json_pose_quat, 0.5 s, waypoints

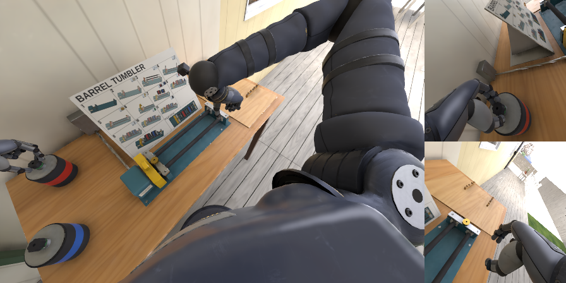R 427 -226 1016, 0 0 -100, 38 -92 0, 42, tips 15 18 124, 23 75 125, 6 75 125, -10 40 66, -22 39 60. L 543 436 962, 0 0 -100, -81 59 0, 27, tips 15 -22 125, 24 -64 125, 6 -64 125, -10 -40 66, -21 -39 60. Base. Camera 112 -29 1407, 47 -22 -85, -43 -90 0
{"right": {"position": [0.427, -0.226, 1.016], "rotation": [0.001, -0.981, -0.195, 0.002], "gripper": 0.042, "thumb": [0.015, 0.018, 0.124], "index": [0.023, 0.075, 0.125], "middle": [0.006, 0.075, 0.125], "ring": [-0.010, 0.040, 0.066], "little": [-0.022, 0.039, 0.060]}, "left": {"position": [0.543, 0.436, 0.962], "rotation": [0.001, 0.455, -0.891, -0.001], "gripper": 0.027, "thumb": [0.015, -0.022, 0.125], "index": [0.024, -0.064, 0.125], "middle": [0.006, -0.064, 0.125], "ring": [-0.010, -0.040, 0.066], "little": [-0.021, -0.039, 0.060]}, "base": [0.000, 0.000, 0.000]}

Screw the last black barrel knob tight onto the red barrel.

{"right": {"thumb": [0.015, 0.019, 0.124], "index": [0.023, 0.076, 0.126], "ring": [-0.010, 0.040, 0.065], "little": [-0.021, 0.039, 0.059]}, "left": {"position": [0.543, 0.436, 0.955], "gripper": 0.008, "thumb": [0.017, -0.040, 0.120], "index": [0.022, -0.056, 0.123], "middle": [0.006, -0.056, 0.122], "ring": [-0.010, -0.040, 0.064], "little": [-0.021, -0.039, 0.058]}}
